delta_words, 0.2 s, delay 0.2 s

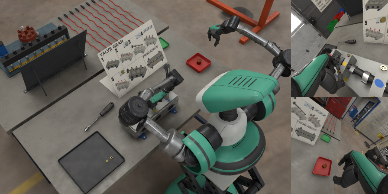R 362 1154 1270, 0 100 0, -43 0 90, 23, tips 15 21 125, 15 73 125, 6 44 74, -10 40 66, -21 39 59. L 20 1252 911, 1 100 0, 98 -1 21, 4, tips 18 -34 107, 18 -61 108, 6 -44 74, -10 -40 66, -21 -39 59. Base. Camera 1404, -1 80 61, 100 2 0

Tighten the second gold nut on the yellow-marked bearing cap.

R right 1 tipaway 0 close 1t500500500i500500500m500500500r500500500l501500500 L right 2 up 2 ccw 40 tipleft 1 close 2t500500499i500503499m500500500r500500500l501500500 B500500500
